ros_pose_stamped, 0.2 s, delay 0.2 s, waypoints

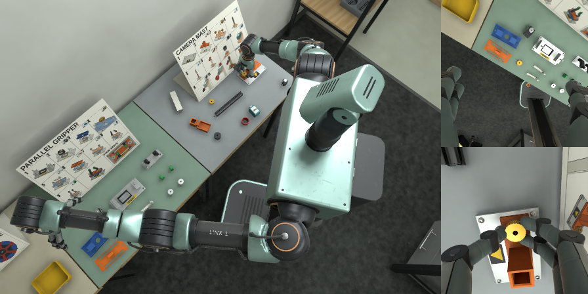R 284 -595 35, 0 0 -100, 82 -57 0, 13, tips 0 -17 144, 12 15 146, -12 12 145. L 694 318 408, 0 0 -100, 0 -100 0, 126, tips 0 75 145, 12 -74 147, -12 -74 147. Base. Camera 241 320 1434, 5 -33 -94, -97 -23 3
right_pose: {position: {x: 0.2844, y: -0.5946, z: 0.0347}, orientation: {x: 0.885, y: 0.465, z: 0.001, w: 0.000}}
right_gripper: {position: 0.0130}
right_thumb: {thumb_x: 0.0000, thumb_y: -0.0165, thumb_z: 0.1444}
right_index: {index_x: 0.0115, index_y: 0.0146, index_z: 0.1458}
right_middle: {middle_x: -0.0115, middle_y: 0.0125, middle_z: 0.1454}
left_pose: {position: {x: 0.6939, y: 0.3182, z: 0.4081}, orientation: {x: -1.000, y: 0.000, z: 0.001, w: 0.001}}
left_gripper: {position: 0.1261}
left_thumb: {thumb_x: 0.0000, thumb_y: 0.0751, thumb_z: 0.1455}
left_index: {index_x: 0.0115, index_y: -0.0741, index_z: 0.1465}
left_middle: {middle_x: -0.0115, middle_y: -0.0741, middle_z: 0.1465}
base: {forward: 0.0000, left: 0.0000, turn_left: 0.000}

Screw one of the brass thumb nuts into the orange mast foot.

right_pose: {position: {x: 0.2844, y: -0.5946, z: 0.0327}, orientation: {x: 0.959, y: 0.285, z: 0.000, w: 0.000}}
right_gripper: {position: 0.0143}
right_thumb: {thumb_x: 0.0000, thumb_y: -0.0184, thumb_z: 0.1445}
right_index: {index_x: 0.0115, index_y: 0.0162, index_z: 0.1459}
right_middle: {middle_x: -0.0115, middle_y: 0.0143, middle_z: 0.1456}
left_pose: {position: {x: 0.6944, y: 0.3173, z: 0.4083}, orientation: {x: -1.000, y: 0.000, z: 0.001, w: 0.001}}
base: {forward: -0.0002, left: -0.0006, turn_left: 0.000}
